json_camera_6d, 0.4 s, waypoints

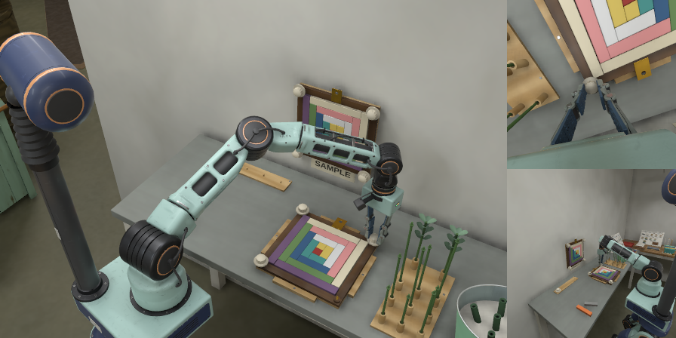R 352 188 1531, 3 76 65, -74 -42 53, 26. Base. Camera 1205, -3 -76 -65
{"arm": {"position": [0.352, 0.188, 1.531], "rotation": [-0.676, 0.496, -0.545, -0.736, -0.422, 0.529], "gripper": 0.026}, "base": [0.000, 0.000, 0.000]}

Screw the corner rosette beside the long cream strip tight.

{"arm": {"position": [0.352, 0.187, 1.529], "rotation": [0.153, 0.641, -0.752, -0.988, 0.124, -0.096], "gripper": 0.038}, "base": [0.000, 0.000, 0.000]}
